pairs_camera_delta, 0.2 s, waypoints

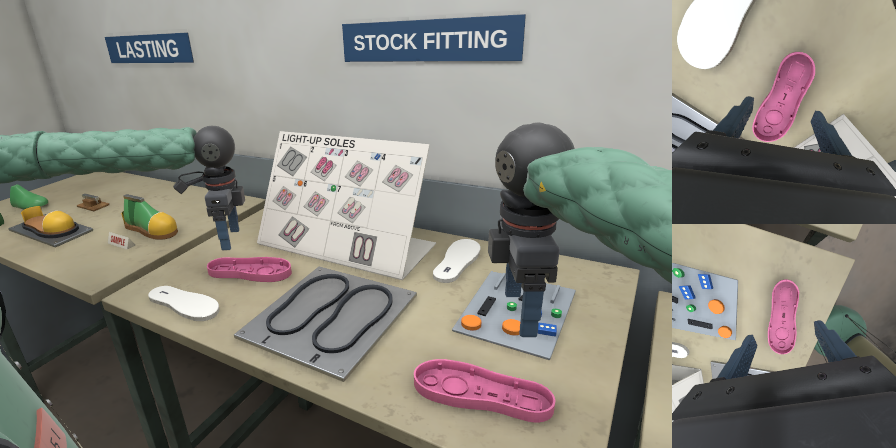R 251 113 665, 8 90 42, -11 43 -90, 81. L -242 26 1114, 8 90 42, 2 -42 91, 81. Base. Camera 574, -8 -90 -42

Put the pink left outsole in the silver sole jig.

R: position x=-8 y=+25 z=+15 rotation rx=+0.9 ry=+11.3 rz=+5.3 | L: position x=+4 y=+30 z=+19 rotation rx=+0.5 ry=+5.9 rz=+2.7 | base forward=+0 left=+0 turn_left=+0.0
